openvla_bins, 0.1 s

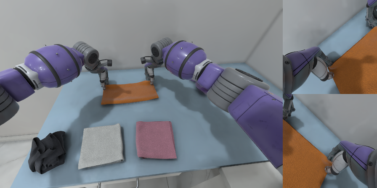R 49 -73 664, 7 82 57, -30 -52 80, 22, tips 15 28 124, 21 65 125, 4 66 125, -13 66 122. L -190 -44 633, 1 83 56, 3 56 -83, 23, tips 12 -29 124, 21 -64 129, 5 -70 125, -12 -74 122. Base. Head -6 46. Camera 1271, 0 -70 -72

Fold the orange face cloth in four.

128 127 128 128 128 128 59 128 128 128 128 128 128 128 128 128 128 128 128 128 128 128 128 128 128 77 128 128 128 128 127 128 128 125 128 128 125 128 128 128 128 128 128
